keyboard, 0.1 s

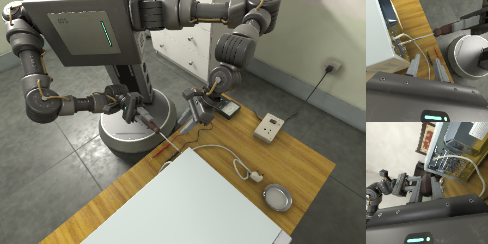R -155 548 400, 69 0 -72, -38 85 -37, 22. L -31 534 368, -61 77 -19, -21 8 97, 35. Camera 801, -5 81 58, 100 6 0

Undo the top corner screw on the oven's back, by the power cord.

R> x9
